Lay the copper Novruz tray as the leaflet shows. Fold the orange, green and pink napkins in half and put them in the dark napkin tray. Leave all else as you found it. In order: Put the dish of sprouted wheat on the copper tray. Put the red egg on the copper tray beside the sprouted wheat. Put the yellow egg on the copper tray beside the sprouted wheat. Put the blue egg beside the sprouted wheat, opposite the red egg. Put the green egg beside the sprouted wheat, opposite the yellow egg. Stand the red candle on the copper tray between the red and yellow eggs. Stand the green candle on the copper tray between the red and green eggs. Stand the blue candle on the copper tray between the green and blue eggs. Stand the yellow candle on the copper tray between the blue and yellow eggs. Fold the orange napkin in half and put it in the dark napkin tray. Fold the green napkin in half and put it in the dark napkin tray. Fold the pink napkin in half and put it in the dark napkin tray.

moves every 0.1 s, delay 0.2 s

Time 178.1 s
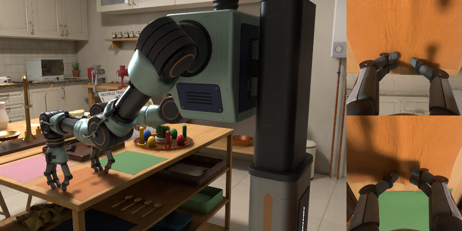C510 R426617570497600497416499554025t500478645i512521646m488519646e501552540 L399617526502600503585500447021t500519644i512481645m488480645e457553470

Ri500501500m500508502 Lt500509503i500493502m500494502
R501502499i500499500
Ri500499500m500506502 Lm500493502
Lm500494501
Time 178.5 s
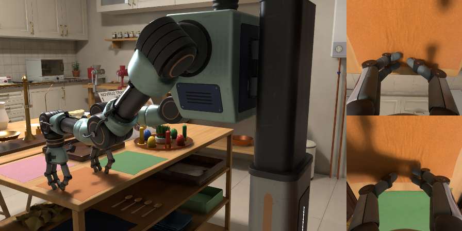C510 R426617570497600497416499554030t500476646i512523647m488523646e501552540 L398617526502600503585500447015t500516644i512484645m488484645e456553471

Lm500495501
Rm500505502 Lm500495501
Rt500502500i500498500m500501501 Lt500500501i500501500m500496501
Rt500505499i500496499m500497500 L501501500t500500501
R501503499t500509497i500493498m500494498 L501502500t500501500
Rt500499500i500501500m500498500
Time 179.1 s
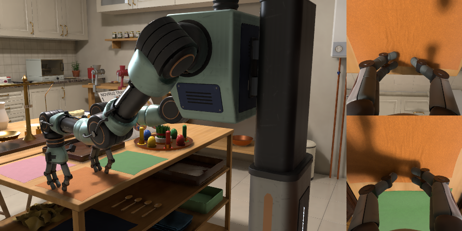C510 R426617570497600498416499554029t500476646i512522647m488523646e501552540 L398617526502600503585500447027t500522645i512478647m488479646e456553471

R502503499t500497501i500502501m500500501
R501499500500500500500i500503501 L501499500m500496502
Rt500496502m500502502
Rt500497501m500502502
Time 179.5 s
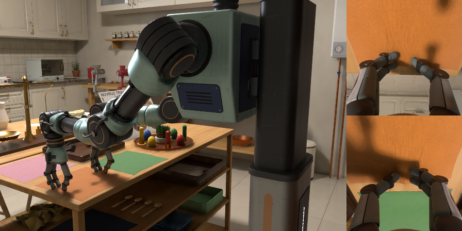C510 R426617570497600498416499554022t500480644i512520646m488519645e501552540 L398617526502600503585500447027t500523645i512479647m488479646e456553471

Rm500503501 L501500499t500499500
Rm500503501 Lm500498501
R501501499m500503501
R501502499498500498500m500503501 L500501499498500498500
R500503500497500496500m500504501 L500502499497500496500m500499500
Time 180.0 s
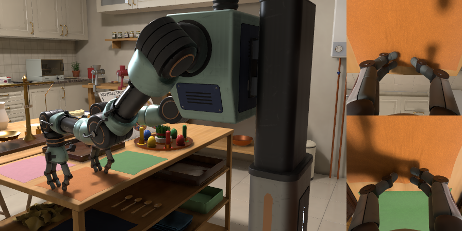C510 R426617570497600498416499554026t500477646i512521647m488520647e501552540 L398617526502600503585500447027t500522645i512479647m488478647e456553471

hold
R502503499t500501500
Rm500506502 Lm500499501
hold
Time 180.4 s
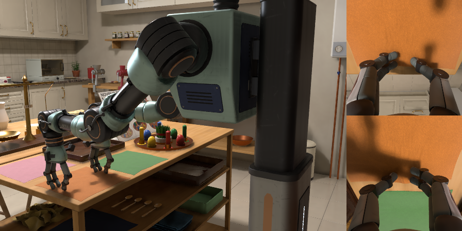C510 R425617570500600496416503554026t500477646i512520646m488519646e498548543 L398617526505600501585496447026t500522645i512479647m488478646e454549472

Ri500501500m500506502
Rt500506500i500496501m500499502 Lt500495500i500505500m500504501
Ri500496500m500498501 Lm500505500
Rt500506500i500495500m500497501 L502503499t500495500i500505500m500505500
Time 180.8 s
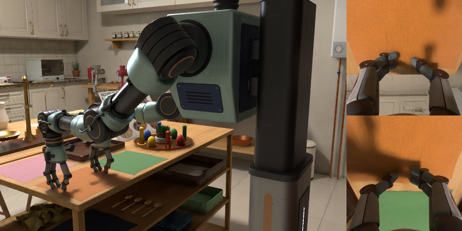C510 R426617570500600496416502554025t500478646i512521646m488520646e499549542 L398617526505600501585497447026t500522645i512479647m488478646e454549472

Rt500506500i500494500m500496501 Lt500495500i500505500m500505500
Rt500506500 L502502498t500495500i500505500
Rt500506500i500495500m500496501 Lt500495500i500505500m500504501
Rt500506500i500494500m500496501 Lt500495500i500505500m500504501
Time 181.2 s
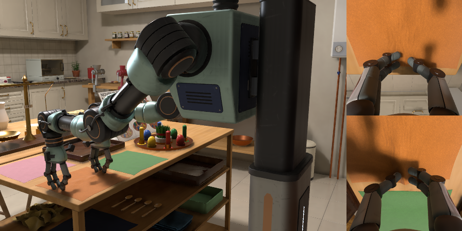C510 R425617570500600496416502554012t500486646i512515647m488515646e499549543 L398617526505600501585497447013t500515645i512485647m488485646e454549472

Rt500506500i500494500m500496501 Lt500495500i500505500m500504501
Rt500506500i500494500m500496501 Lt500495500i500505500m500504500
R502504499t500506499i500494499m500495500 Lt500495500i500505500m500504500
Rt500502499i500493499m500499500 Lt500495500i500505500m500504501
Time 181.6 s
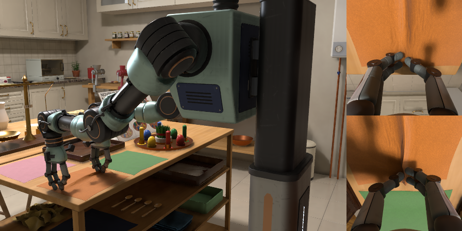C510 R425617570500600496416502554001t500492646i512509647m488511647e499549543 L398617526505600501585496447001t500509645i512491647m488490646e454549472

Ri500492499 Lt500495500i500505500m500503501
R503504498t500503499i500495499m500498500 L501502499t500496500i500505500m500504501
Rt500513494i500491495m500491496 Lm500505500
R503503498t500522488i500485491m500484493 Li500504499m500506500
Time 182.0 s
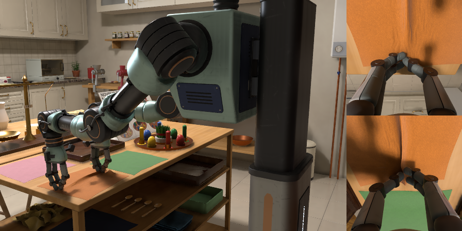C510 R425617570500600496416502554000t500491647i512506648m488510647e498548543 L398617526505600501585496447000t500505646i512496647m488494647e453549472

Rt500527484i500480489m500480491 Lt500491496i500507497m500505498
R502503499m500481491 Lt500482490i500514493m500511494
Lt500474484i500520489m500517490
Lt500475484i500519489
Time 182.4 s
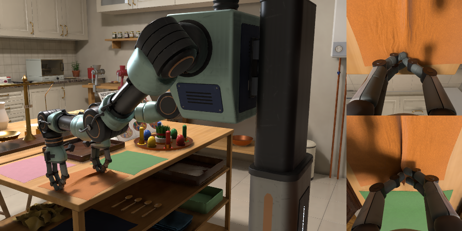C510 R426617570500600495416503554000t500493646i512506647m488509646e499549543 L398617526505600501585496447000t500504646i512498647m488498647e453549472

L501501499t500477485
Lt500478486
L501501499
hold
hold
R501499500
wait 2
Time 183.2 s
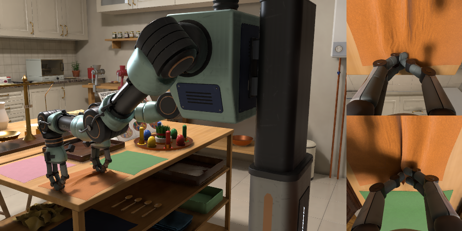C510 R426617570500600495416503554000t500494646i512506647m488509646e499549543 L398617526505600501585496447000t500500644i512499646m488499645e453549472

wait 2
Rt500522486i500481490m500484492 Lt500480487i500517491m500514492
Rt500511493i500491495m500493496 Lt500493494i500506495m500504496
Rt500494499i500505499m500505500 Lt500511499i500490499m500489500
Rt500486500i500512500m500511501 Lt500517501i500488500m500483502
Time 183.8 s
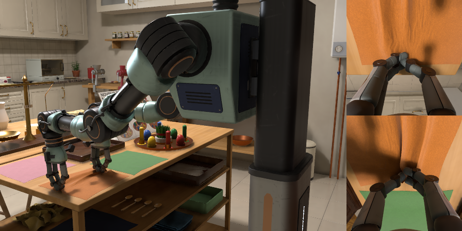C510 R426617570501600495416503554000t500495645i512506647m488507646e498548543 L398617526505600501585496447000t500500644i512499646m488499645e453549472

R501499499t500485501i500513501m500512502 Lt500517502i500483501m500482502
Rt500490501 Lt500513502i500483502m500482503
Rt500497500i500503500m500506501 Lt500508501i500486501m500485502
Rm500505501 Lt500503500i500490501m500488502
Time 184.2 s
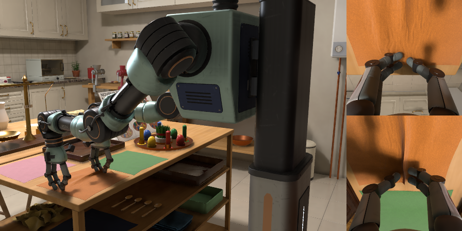C510 R426617570501600495416503554018t500481645i512517647m488516646e498548543 L398617526505600501585496447012t500516645i512486645m488487645e454549472

Lt500500501i500494501m500491502
Lt500499500
Li500499501m500495503
hold
Li500501501m500496503
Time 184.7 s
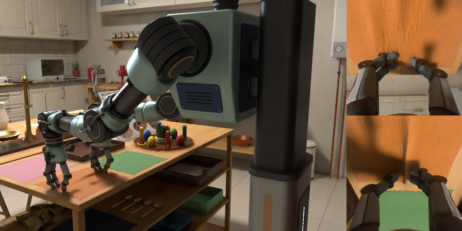C510 R426617570501600495416503554022t500480645i512519647m488519646e498548543 L398617526505600501585496447025t500520645i512477646m488479646e454549472

Rm500502501 Li500502501m500496503
Rt500499501i500501500m500503501 Lt500501500
R502502499
Rt500495500i500505500m500508500 L503502498t500505500i500497500m500491502
R503501498m500509501 L504500497m500490501
R503499498500500499500t500495500i500506500m500511501 L505499497t500506500i500495499m500488501
R503497498t500494500i500507500m500513501 L505498497t500507500i500494499m500486500
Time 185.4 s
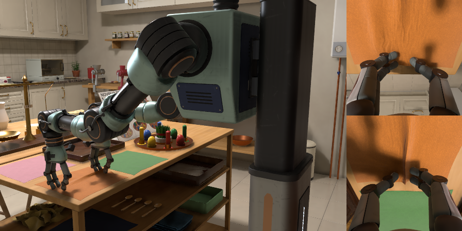C510 R426617570500600495416503554025t500478646i512520647m488520646e499549543 L398617526505600501585497447026t500521645i512478647m488479647e454550472

R502496499501500500500t500494500i500506500m500512500 L505496497500501500500m500488500
R503495498t500491500i500509500m500510500 L505494497t500508500i500492500m500486499
R503494498t500494500i500506500m500502500 L505494497500500501500m500496499
R503494498t500490500i500510500m500504500 L505494497t500510500i500490500m500497499
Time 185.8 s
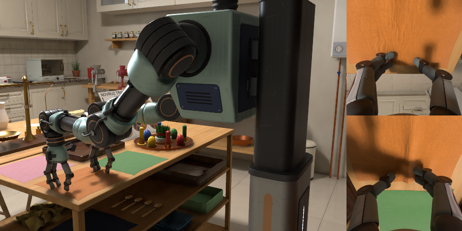C510 R426617570501600496416503554042t500471646i512528647m488533647e499550541 L400616525505600501584496446044t500529645i512472647m488466647e456553471

R503494499t500494500i500507500m500502500 L504494497i500493500m500501500
R503495499501500500500t500491500i500509500m500507500 L503496498t500509500i500491500m500496500
R502496499t500495500i500505500m500505500 L503496498
Rt500494500i500506500m500506500 L503497498500500501500t500505500i500495500m500496500
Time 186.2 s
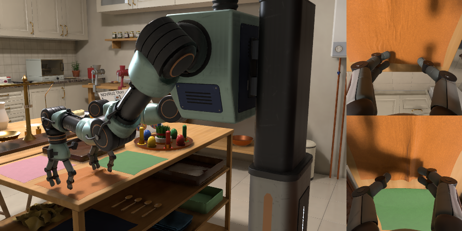C510 R427614569501600496416503554059t500461646i512537647m488538647e500552540 L401614524504600501584497446061t500539646i512462647m488460646e459555470

R502498499m500503500 L502498499
hold
Lm500499500
R501499499
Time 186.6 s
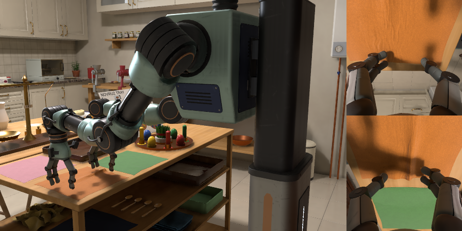C510 R427614569501600497416502554072t500455646i512544647m488544647e501552539 L402613524503600501584498446072t500545646i512456647m488456647e460556470

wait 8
L500499500
L498499501
R501500500500500501500 L495500503
R501501500 L492501505
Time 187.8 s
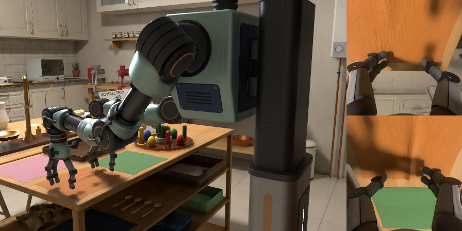C510 R427613569501600497416502554074t500454646i512545647m488544647e501552539 L402613524503600501584497446073t500546646i512456647m488456647e460556470

R501504499 L493503505501500501500
R501506499 L495505503
R501505499 L498506500
R501503500 L500503499
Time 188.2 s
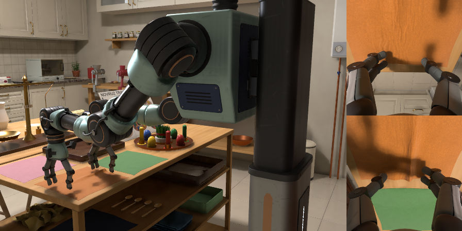C510 R427615569500600497416502554074t500454646i512545647m488544647e501553539 L399615526503600501584498446073t500546646i512456647m488456647e456552471

R502501500500500501500 L501501499
hold
hold
hold
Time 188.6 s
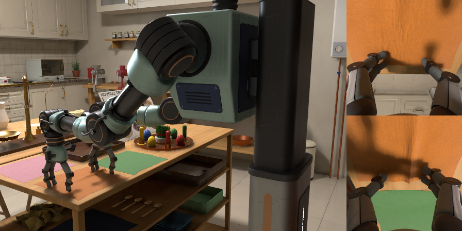C510 R427617569500600497416501554074t500454646i512545647m488544647e501553540 L398617526503600501584499446073t500546646i512456647m488456647e456551471

hold
R501500499 L501500500
R501502499 L501501500
R501503499
R501504499 L502501499
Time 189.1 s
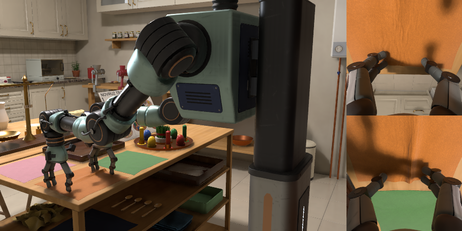C510 R427617569499600497416501554074t500454646i512545647m488544647e501553539 L398617526503600502584499446073t500546646i512456647m488456647e455551472

Rm500501500
L501502499
Rm500502501
Rt500504500i500496500m500496501 L501502499t500496500i500504500m500504500
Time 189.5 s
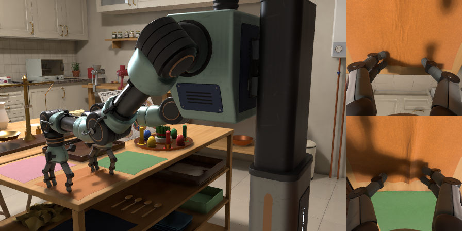C510 R427617569499600498416500554073t500454646i512545647m488543646e501553539 L398617526502600502584499446073t500546646i512456647m488455646e455551472

R502504499t500512500i500488500m500488501 Lt500488500i500512500m500512500
Lt500488500i500512500m500512500
R503504498t500512500i500488500m500488500 Lt500488500i500512500m500512501
Rt500512500i500488500m500488500 Lt500489500i500512500m500512501
Rt500505500i500495500m500489500 Lt500495500i500505500m500510500
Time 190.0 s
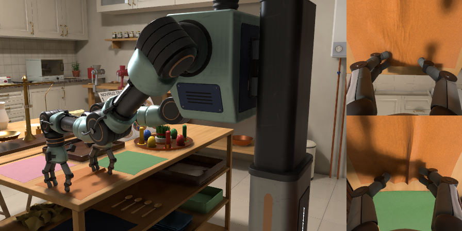C510 R427617569498600498416499554058t500462646i512536647m488538647e501553540 L398617527502600502584500446056t500537646i512464647m488462646e455551472

Rt500506500i500495500m500495500 Lt500495500i500505500m500505500
R503504499m500495500 Lt500499500i500501500m500501500
Rt500509497i500493498m500495499 Lt500490497i500507498m500506499
Rt500517494i500487496m500488497 Lt500483494i500513496m500512497
